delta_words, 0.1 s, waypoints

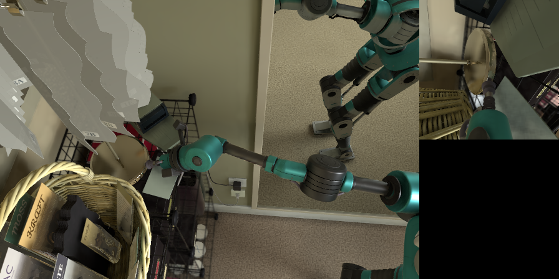R -236 882 443, -86 50 13, 50 75 42, 40. Camera 892, -7 86 50, 100 8 0

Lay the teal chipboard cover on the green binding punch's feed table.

R right 3 down 2 near 1 tipright 1
